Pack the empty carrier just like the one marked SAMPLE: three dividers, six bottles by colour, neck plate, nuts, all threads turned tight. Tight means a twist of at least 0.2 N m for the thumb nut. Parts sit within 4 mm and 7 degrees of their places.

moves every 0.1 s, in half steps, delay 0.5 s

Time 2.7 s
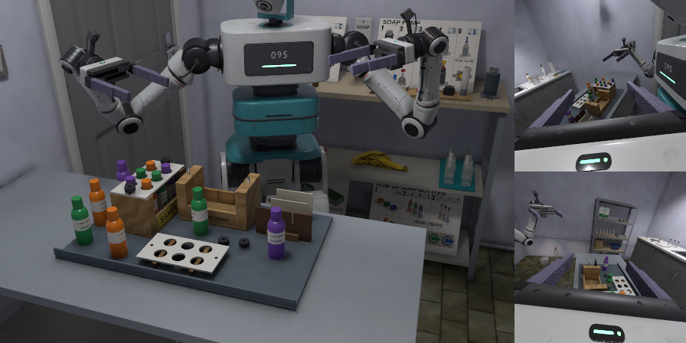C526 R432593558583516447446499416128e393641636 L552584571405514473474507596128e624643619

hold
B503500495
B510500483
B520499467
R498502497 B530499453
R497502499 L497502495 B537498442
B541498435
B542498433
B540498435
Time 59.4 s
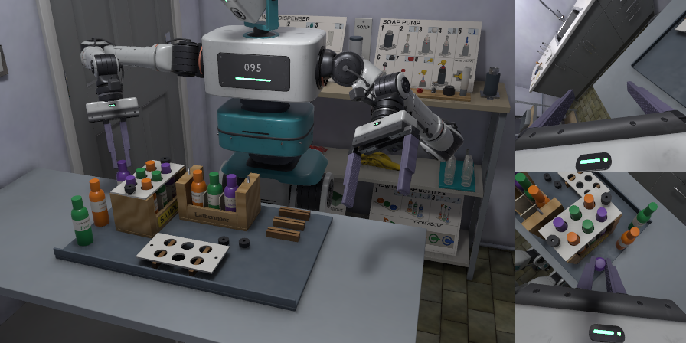C526 R409644552513590458405500470023e373591649 L554621464474557422439553560128e617630552

R544406491500482500500e495454451
R565420488498478501500e501444445
R585442485498472501500e505444440
R600464482500468500500
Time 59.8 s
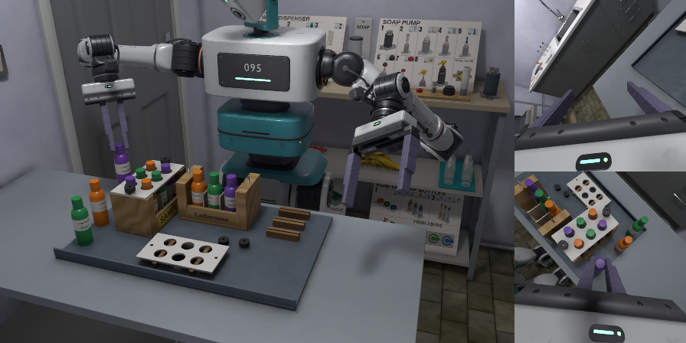C526 R409628552516590459406500465023e372589646 L554621464474557422439553560128e617630552

R605482479499470498500
R608494480499472498500
R609500482499474498500
R606506481499474498500e527464426
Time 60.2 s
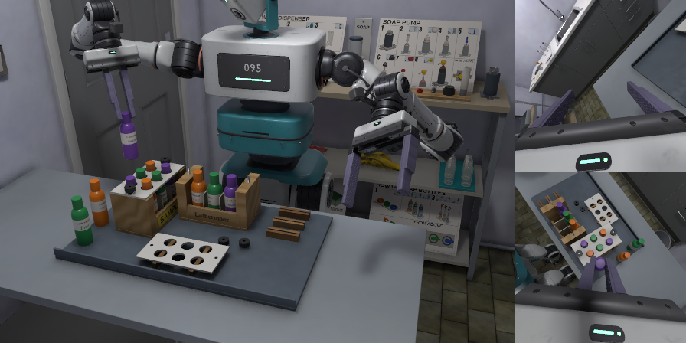C526 R419607550521590462412500452023e371579634 L554621464474557422439553559128e617630552

R597520482499474498500e530470432
R585532485499476498500
R550542490499484498500
R517544497499492498500
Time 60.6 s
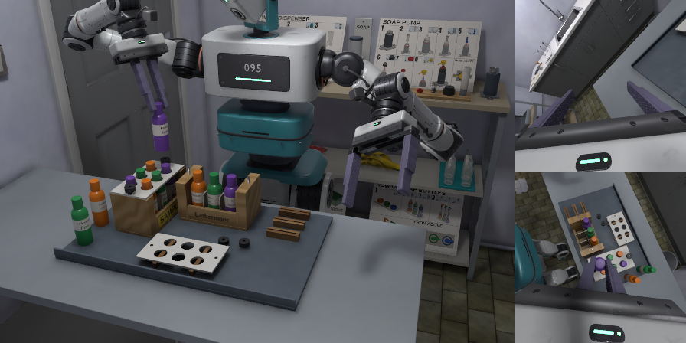C526 R442602546528590468426500433023e374568618 L554621464474557422439553559128e617630552

R500528500
R498508501
hold
R500500500
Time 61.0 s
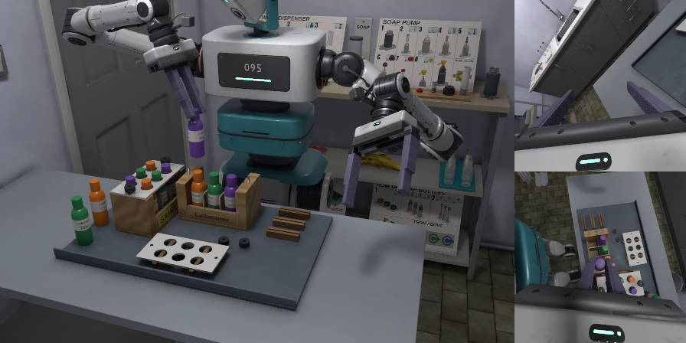C526 R464606542534590474440500420023e380561602 L554621464474557422439553559128e617630552

R499502498
R500514500
R498528501
R498538501502500499500
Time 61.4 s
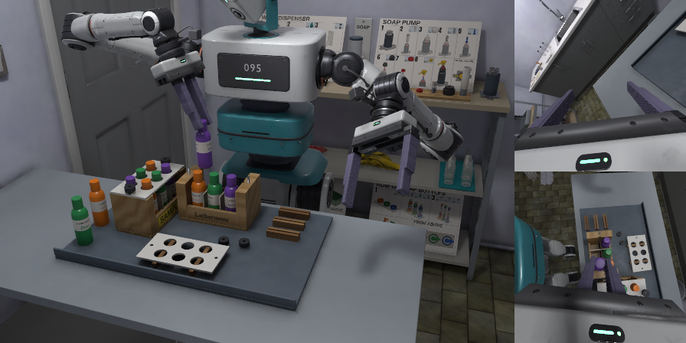C526 R466612542536590475443500418023e380564600 L554621464474557422439553560128e617630552

R500546500
R500558500e494518499
R500570500e495522496
R498574501e494526494
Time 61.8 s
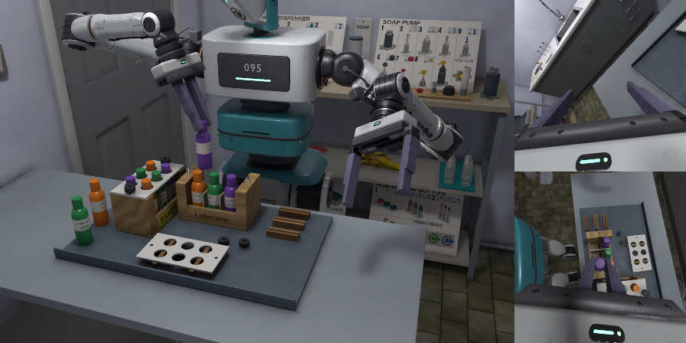C526 R466614542536590475443500418023e380564600 L554621464474557422439553560128e617630552

R498570501
R500554500
R501536502
R500516500
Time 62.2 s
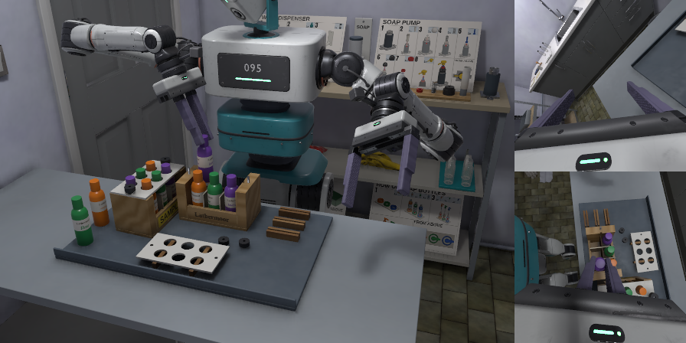C526 R466624542536590475443500418023e379569599 L554621464474557422439553560128e617630552

hold
R500500500
hold
R500500500500500500510
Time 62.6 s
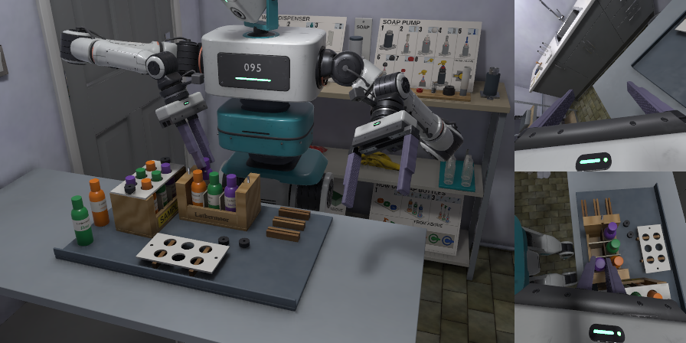C526 R466639542536590475443500418023e378574598 L554621464474557422439553560128e617630552

hold
hold
hold
hold
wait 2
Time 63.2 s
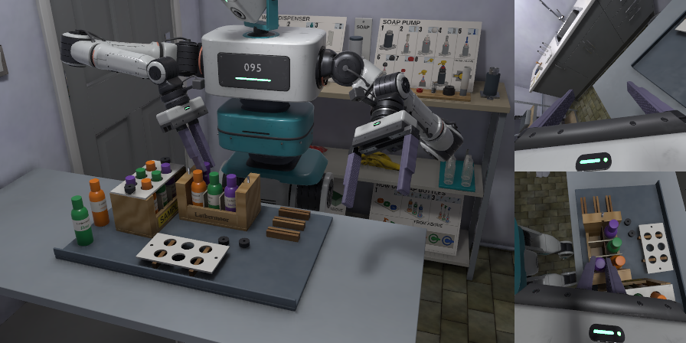C526 R466642542536590475443500418023e377575598 L554621464474557422439553560128e617630552

hold
R500476500500500500510
R494450499500504500500
R475440494500514500500
R451444486498526501500
R422466478498534501500
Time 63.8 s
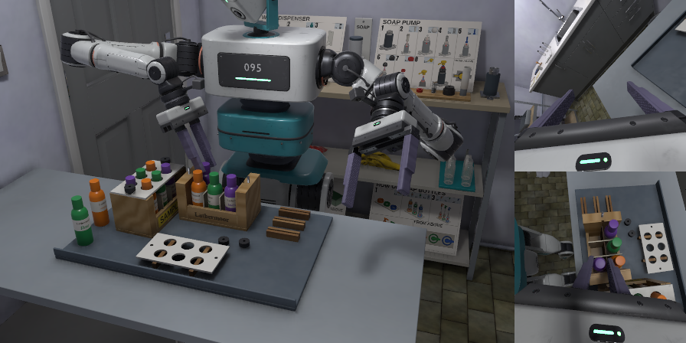C526 R466642542536590475443500418033e377575598 L554621464474557422439553560128e617630552

R401492474499536498500e479512565
R391504473499538498500
R391504473500538500500
R393504472498538501500
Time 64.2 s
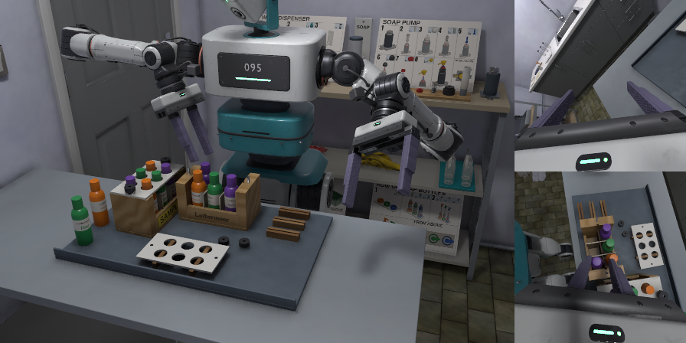C526 R462631541534590472437500423043e377572600 L554621464474557422439553560128e617630552

R391504473498538501500
R393504475498538501500
R393504475498538501500
R394506474498538501500
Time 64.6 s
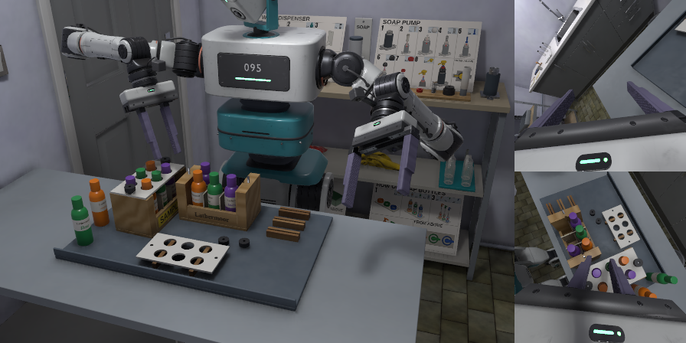C526 R440629535526589463418500443043e373574614 L554621464474557422439553560128e617630552

R402510476498536501500e500502512
R437524485500524500500
R472534494500514500500
R492526498
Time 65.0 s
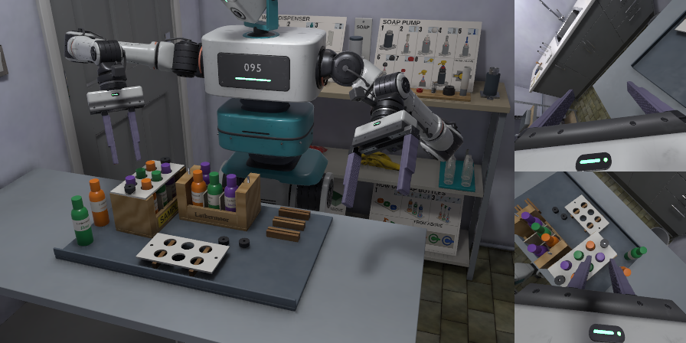C526 R416630529514589456405500470043e371579623 L554621464474557422439553560128e617630552

hold
hold
hold
R500516500499500503500
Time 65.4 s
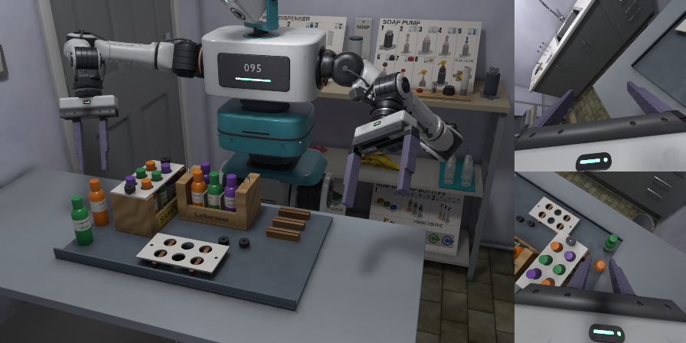C526 R399634525504589454400501491043e370581627 L554621464474557422439553560128e617630552

R498532501
R498536501
R500530500500500500460
R503518501500500500460
R500508500500500500460
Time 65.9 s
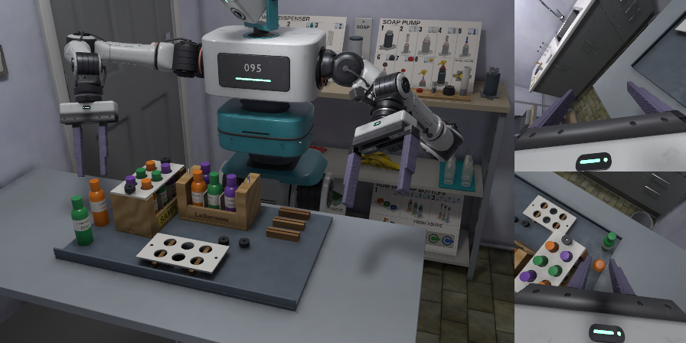C526 R398636525503589454400500493043e370582627 L554621464474557422439553560128e617630552

R500502500
R500500500
R500500500500500500474
hold
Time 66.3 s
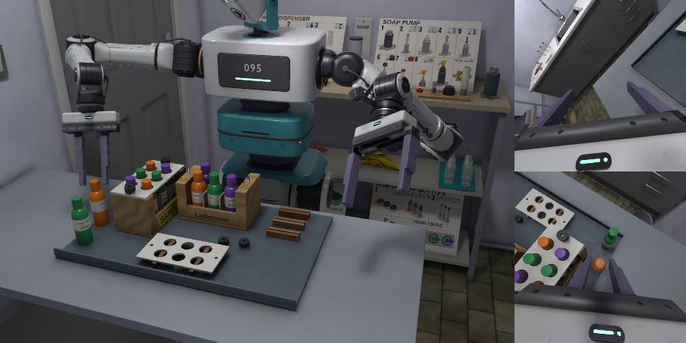C526 R398643525502589454400499493043e370584627 L554621464474557422439553560128e617630552

hold
hold
hold
hold
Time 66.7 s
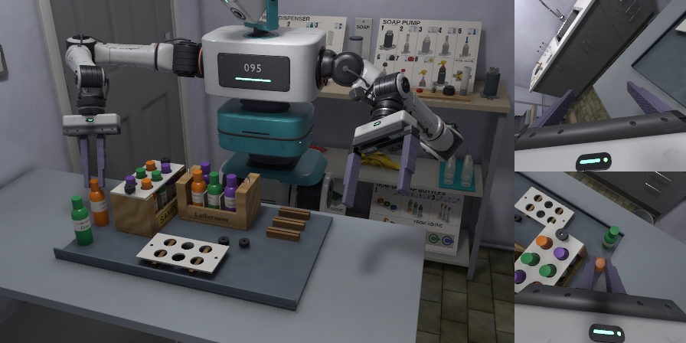C526 R398644525502589454400499493022e370584627 L554621464474557422439553560128e617630552

R500480500500498500500
R500456500
R500428500500498500500
R502408499500496500500
R510400501500494500500e505468490
R520402502500494500500e507464484
R537408503500494500500e508464479
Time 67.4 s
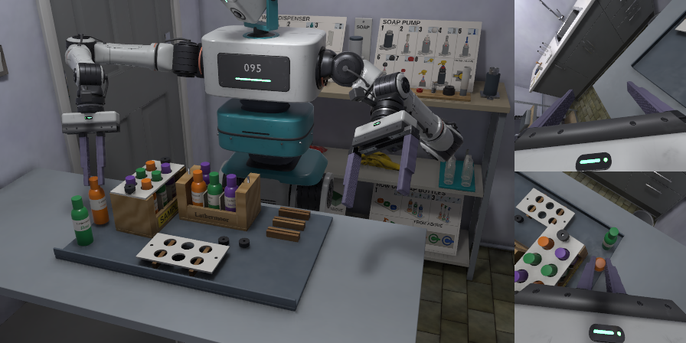C526 R398641525503589454400499493022e370584627 L554621464474557422439553560128e617630552

R557420504500492500500e510462475
R575440507498490501500e512464474
R590458508500488500500e511468472
R598478510499488498500e513470468
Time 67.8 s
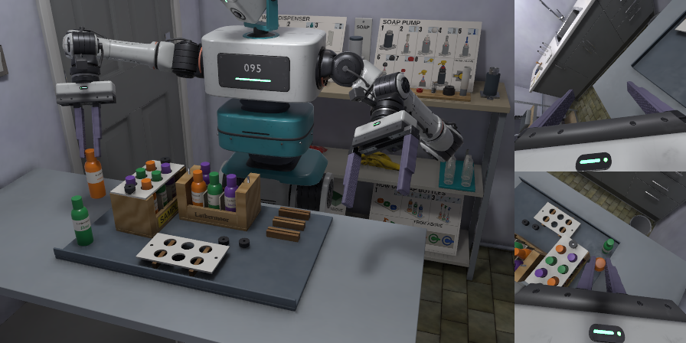C526 R399621525505589454401500489022e371579626 L554621464474557422439553560128e617630552

R602494509499488498500e515472464
R602502509500488500500e518472461
R602504509502490499500e522470456
R602506509501490497500e526468455
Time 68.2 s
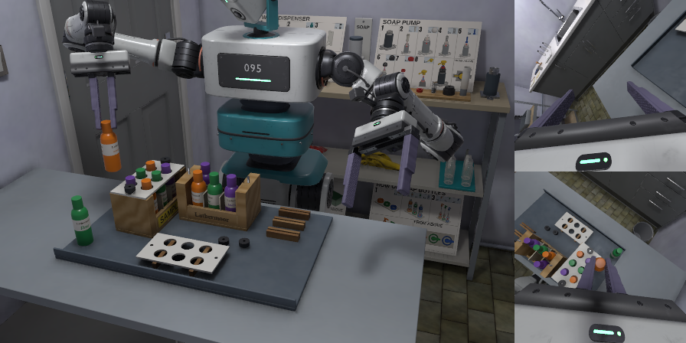C526 R413605527507589454402499483022e373571620 L554621464474557422439553560128e617630552

R601506510499490498500
R602504512500490500500
R603504511500488500500
R602506509499488498500
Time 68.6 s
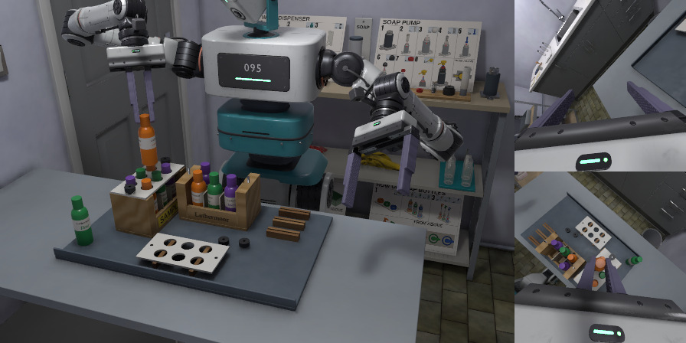C526 R436604529511589455403499474022e376564612 L554621464474557422439553559128e617630552

R601506510499490498500e555464449
R598508510501490497500e561464450
R590514508501490497500
R555528506
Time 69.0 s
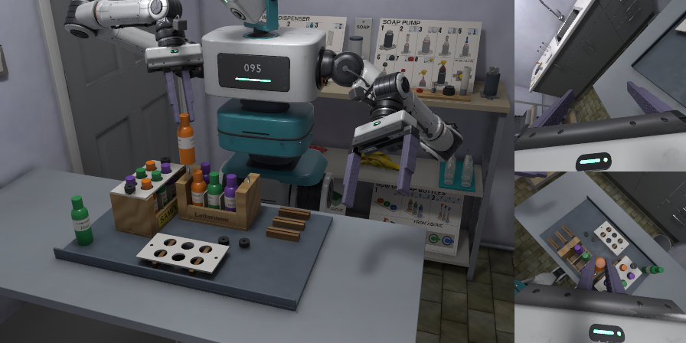C526 R459605531515589456406499467022e384556601 L554621464474557422439553559128e617630552

R521536503500496500500
R503522501
R498506501
hold
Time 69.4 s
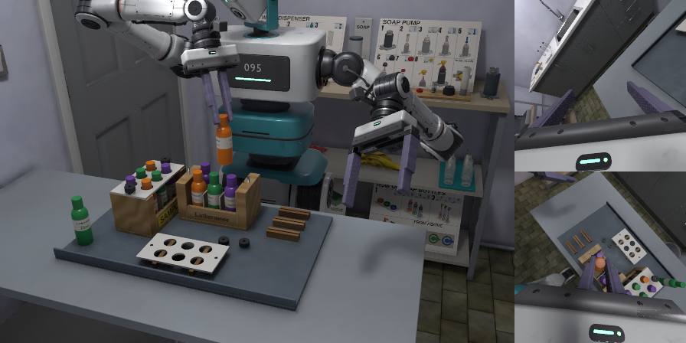C526 R481607533519589458409500459022e396548588 L554621464474557422439553559128e617630552

hold
R499514498
R496530498
R497540499498500501500
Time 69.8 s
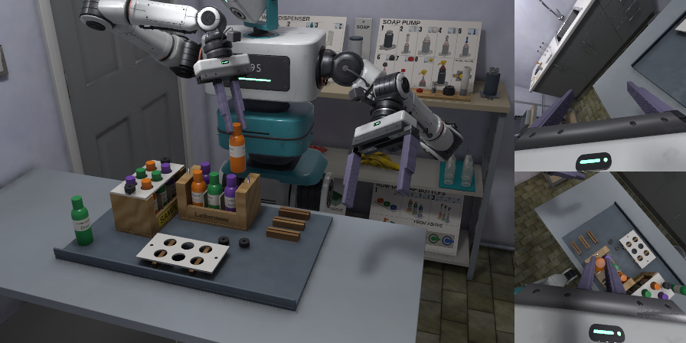C526 R486612534520589458410500457022e401548583 L554621464474557422439553560128e617630552

R500544500
R501558502
R500570500e503520482
R500574500e505524478
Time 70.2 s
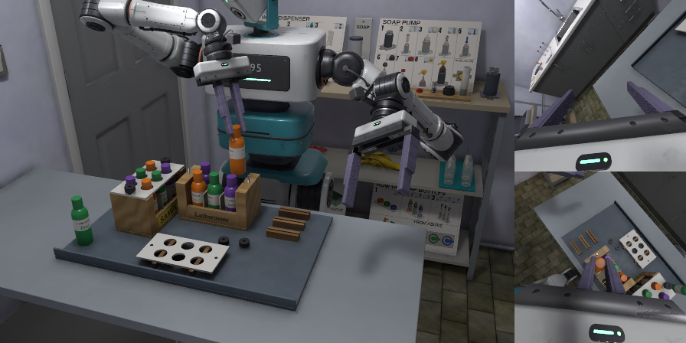C526 R486615534520589458410500457022e401548583 L554621464474557422439553560128e617630552

R501570502e506526475
R499554503e502522480
R499536503e501516487
R500516500e500508493
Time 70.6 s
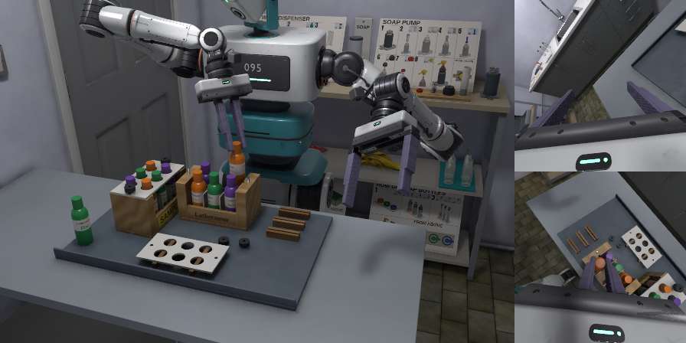C526 R486627534519588457410499457022e401552580 L554621464474557422439553560128e617630552

Re499502498
hold
hold
R500500500500500500510
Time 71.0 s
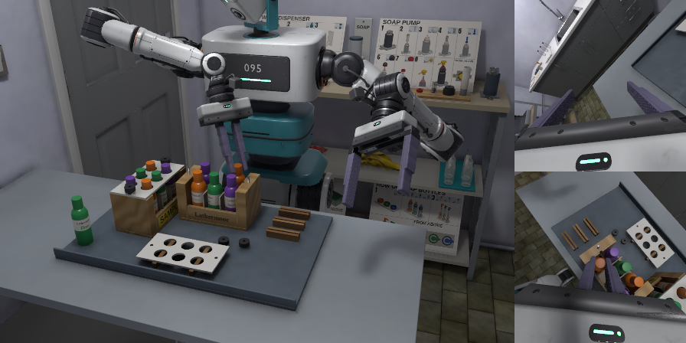C526 R486640534520588457410499457022e402557575 L554621464474557422439553560128e617630552

hold
hold
hold
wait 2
R500478500
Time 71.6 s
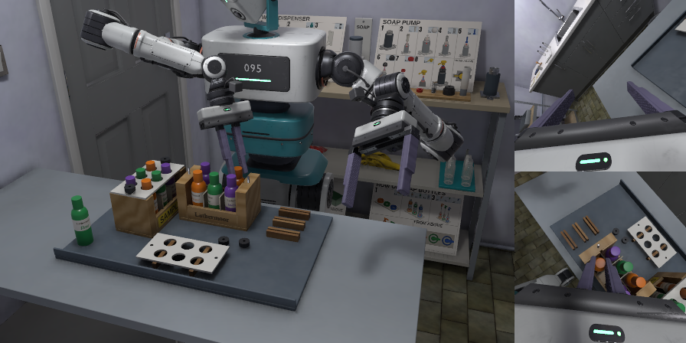C526 R486642534520588457410499457022e403558574 L554621464474557422439553560128e617630552

R497454499500502500510
R482434494500508500500
R467426488500516500500e480468540
R437448478500522500500e468482546
R414478471500526500500e456504546
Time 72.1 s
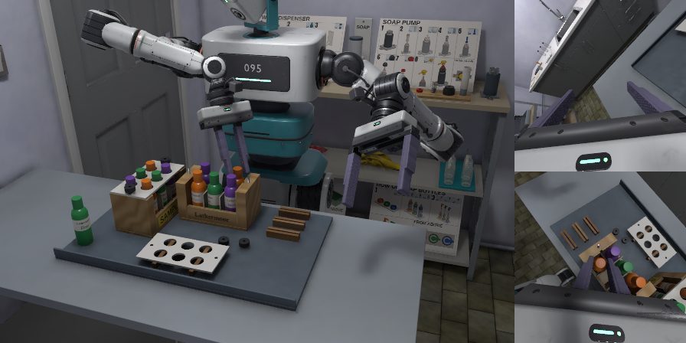C526 R486642534520588457410499457032e403558574 L554621464474557422439553560128e617630552

R403498469499526498500e452520544
R399502466498526501500e454522543
R400504468498524501500e462522540
R402506467498524501500e465522538
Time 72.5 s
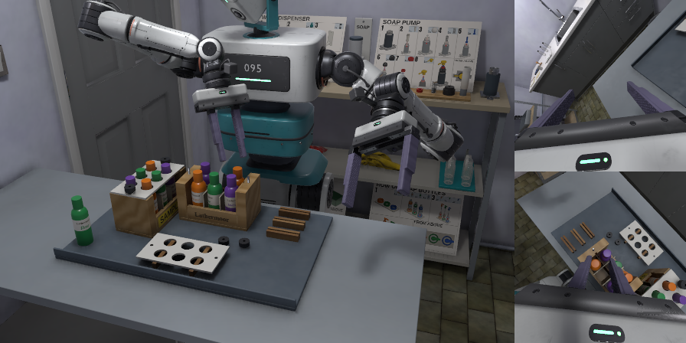C526 R482628532517588456407499463042e400553580 L554621464474557422439553560128e617630552

R402508467498524501500e470522535
R400506468500526500500e475520532
R400504468500526500500
R403506469498524501500
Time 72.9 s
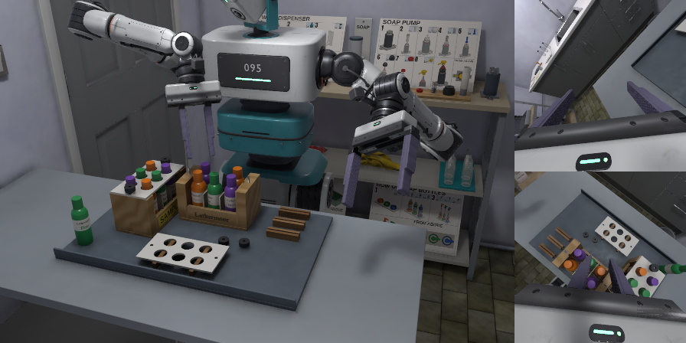C526 R462626526509588453402500482042e389556591 L554621464474557422439553560128e617630552

R403506469498524501500
R400504468498524501500
R400504468499524503500e491510513
R401506470498526501500e496506505
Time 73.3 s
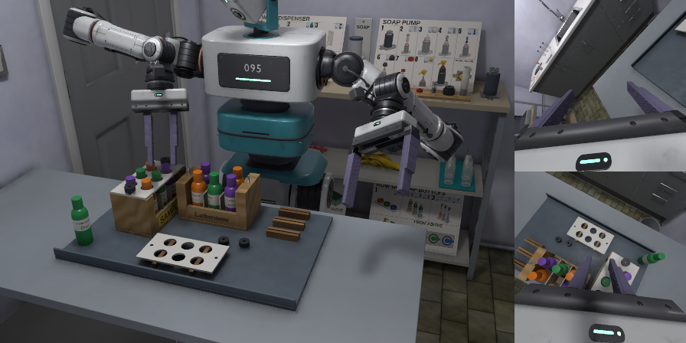C526 R439627518500588452400500501042e382561599 L554621464474557422439553560128e617630552

R404508471498526501500e497508502
R412514472498524501500
R443526481498516501500
R477534493
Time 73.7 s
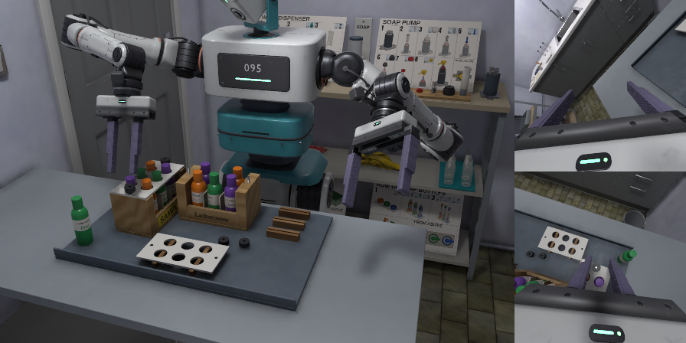C526 R417628511491587452402500519042e378566604 L554621464474557422439553560128e617630552

R494524499500502500500
hold
hold
hold
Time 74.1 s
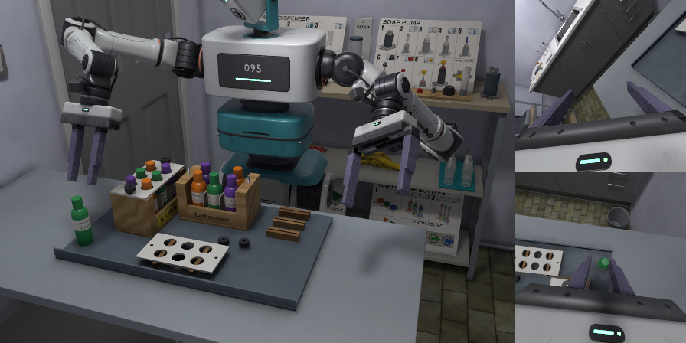C526 R396631505482587454407500537042e377568604 L554621464474557422439553560128e617630552

hold
hold
R503498501
hold
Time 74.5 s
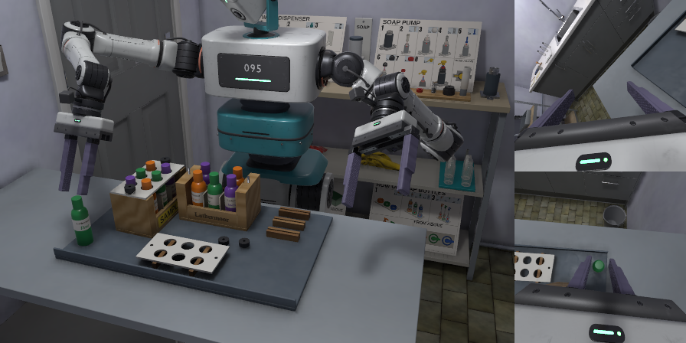C526 R393636504481587455409500540042e377570603 L554621464474557422439553560128e617630552

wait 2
R500518500501500502500
R500534500
R500536500
R500530500498500501460
R499518503498500501460
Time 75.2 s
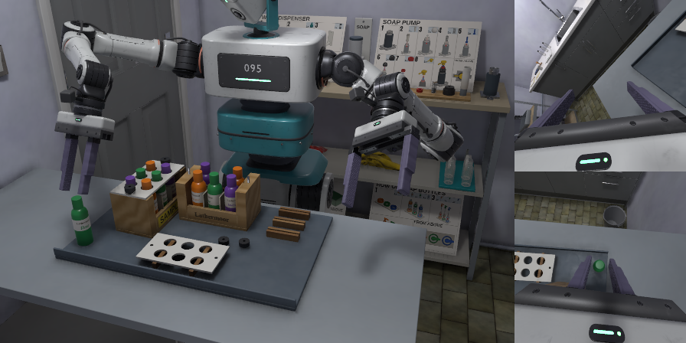C526 R393635504481587455409500540042e377570603 L554621464474557422439553560128e617630552

R500508500500500500460
R500502500
R500500500500500500460
hold
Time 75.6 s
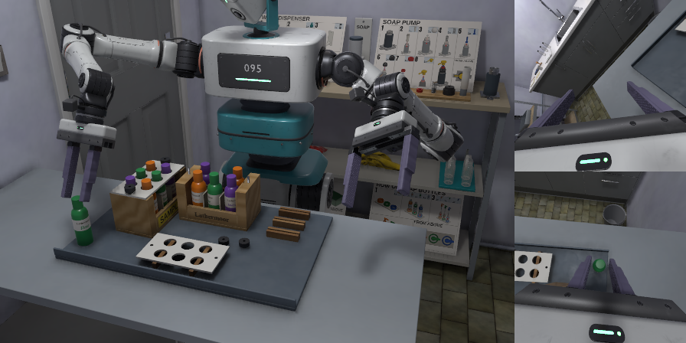C526 R393641504480587455408499540042e377572602 L554621464474557422439553560128e617630552

hold
hold
hold
hold
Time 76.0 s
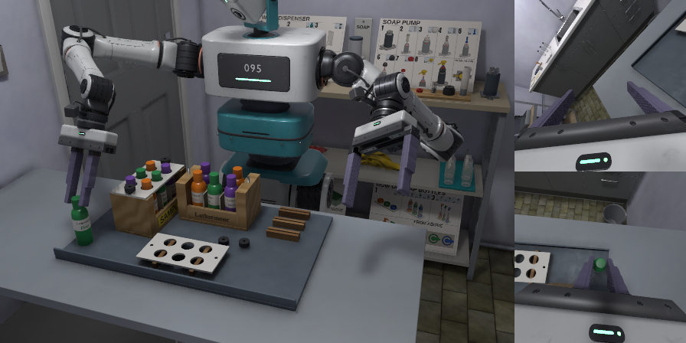C526 R393643504479587455409499540023e376573602 L554621464474557422439553560128e617630552

R500478500500498500500
R503454501500494500500e503480508
R508426502500490500500e504470514
R515408505500484500500
R530404510500480500500
R542410514500478500500
R552424519500472500500
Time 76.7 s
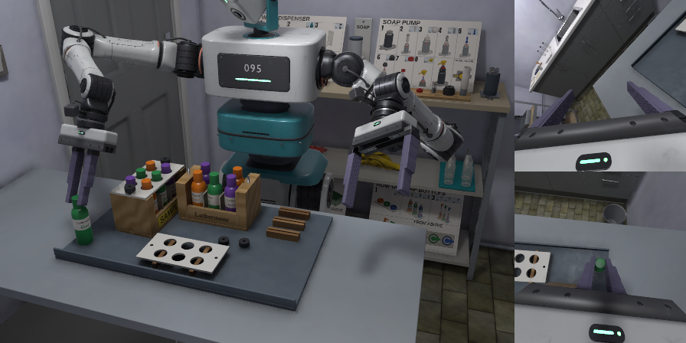C526 R393642504480587455408499540022e376572603 L554621464474557422439553560128e617630552

R560440521500466500500
R568452526500464500500
R577462529500464500500e505484508
R587468533500464500500
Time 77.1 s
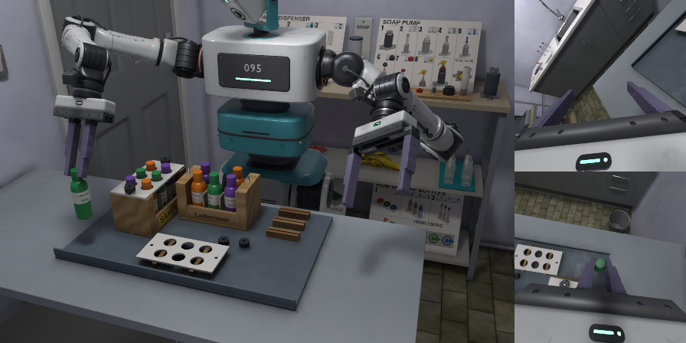C526 R397623506485587453404500529022e377566606 L554621464474557422439553560128e617630552

R593474536502464499500
R597476538502464499500
R597476538500466500500
R595476539500466500500
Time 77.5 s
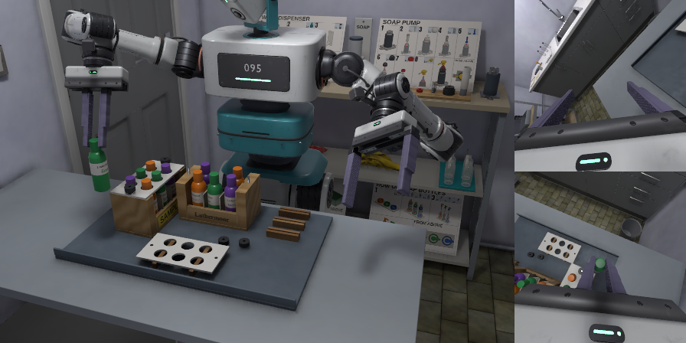C526 R410609510497587451400499505022e377563609 L554621464474557422439553560128e617630552

R595478539499464498500e513480487
R595480539501464497500e517478485
R593482539502464499500
R583492535500464500500
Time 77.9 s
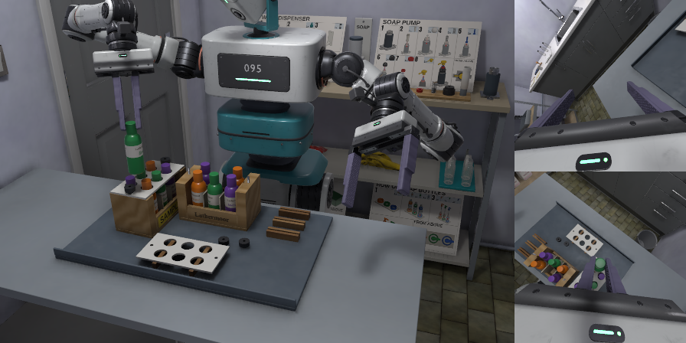C526 R430603518510587452403499477022e379560609 L554621464474557422439553560128e617630552

R574506532500464500500
R566526530501466497500
R559546527501468497500
R545570519500472500500
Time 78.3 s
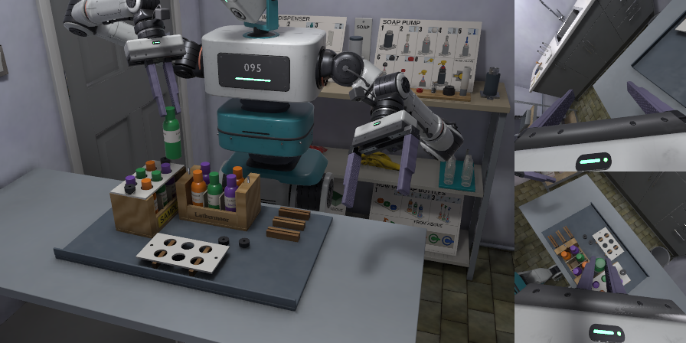C526 R452598527523587457412499452022e382555606 L554621464474557422439553560128e617630552

R529584513500478500500e495526477
R514574508500486500500e493522488
R502552503500492500500
R498526501
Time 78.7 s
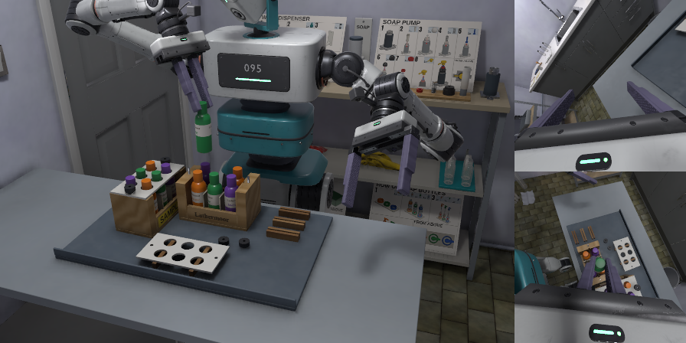C526 R467598534532587464426499432022e385555600 L554621464474557422439553560128e617630552

hold
hold
hold
R502514499501500497500
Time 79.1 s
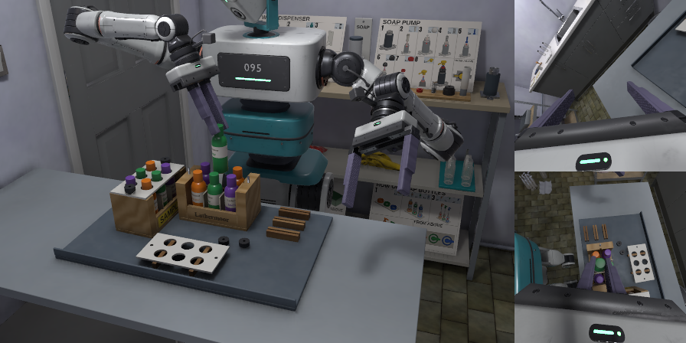C526 R476616538539587471442499419022e384560595 L554621464474557422439553560128e617630552

R502532499
R500544500
R500550500
R500562500
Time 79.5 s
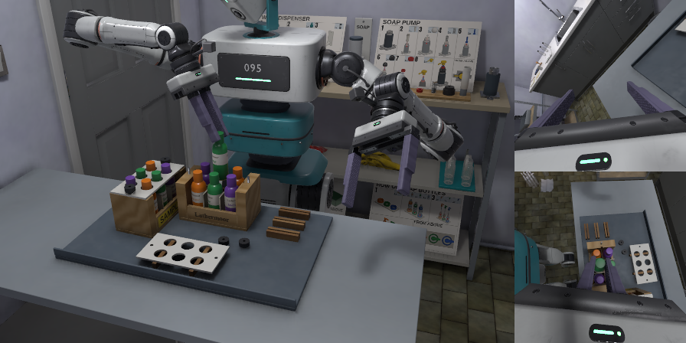C526 R476619538540587472443499418022e384561594 L554621464474557422439553560128e617630552

R500570500
R500560500e498520489
R498540501e500512493
R499518503e501504497
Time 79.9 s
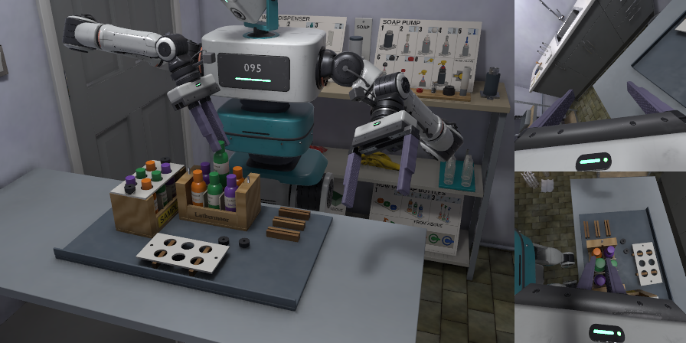C526 R476627538541587472443500418022e383564593 L554621464474557422439553560128e617630552

hold
hold
hold
R500502500502500499510
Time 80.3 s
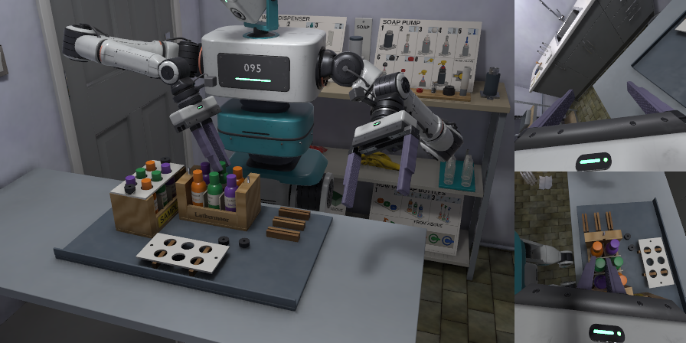C526 R476640538541587472443500418022e382570591 L554621464474557422439553560128e617630552

hold
hold
hold
hold
hold
